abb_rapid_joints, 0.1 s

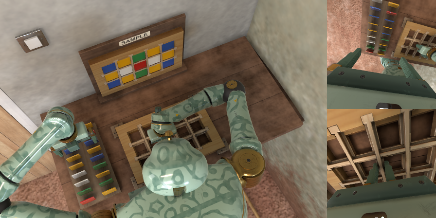R joints 88 27 -99 117 -136 99 63, 382 -68 20, 0 1 -100, 0 -100 -1, 19. L joints 137 56 -97 120 164 -125 110, 380 237 313, 0 0 -100, 0 -100 0, 110. Torso joints 279. Base. Camera -75 90 1384, 39 -15 -91, -39 -92 -2
T_ROB_R: MoveAbsJ [88.1,26.6,-98.8,117.4,-136.4,98.6,62.6], vmax, fine, tool0;
T_ROB_R: g_MoveTo 18.9;
T_ROB_L: MoveAbsJ [137.0,55.9,-96.5,120.4,164.1,-124.8,109.9], vmax, fine, tool0;
T_ROB_L: g_MoveTo 110.0;
Set_torso [279.2];
Set_base [0.0,0.0,0.0];

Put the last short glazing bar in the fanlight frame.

T_ROB_R: MoveAbsJ [88.1,26.6,-98.8,117.2,-136.3,98.6,62.4], vmax, fine, tool0;
T_ROB_R: g_MoveTo 32.0;
